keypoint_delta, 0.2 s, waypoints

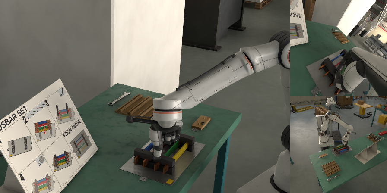R 75 854 1415, -1 100 6, 5 -6 100, 0, tips 24 51 155, 26 78 157, 9 62 93, -14 58 83, -30 58 75. Base. Camera 1772, 2 41 91, 100 -4 0

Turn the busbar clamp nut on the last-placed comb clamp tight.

R494502499500499501518499496t501505498i501495498m500501498r500501498l500501499 B500501500
